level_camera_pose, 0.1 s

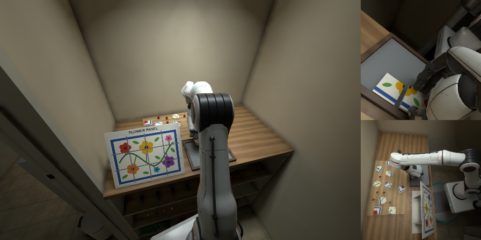R 118 596 571, 0 100 1, 30 1 -95, 34, tips 22 40 176, 33 94 177, 8 97 178, -14 60 80, -31 59 72. Base. Camera 1517, 0 62 78, 100 0 0
R529649393500600501530501405034t500500500i500500500m500500500r500500500l500500500 B500500500

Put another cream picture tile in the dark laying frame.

R530651392500600501528500404019t501506499i500499500m500496499l501500500
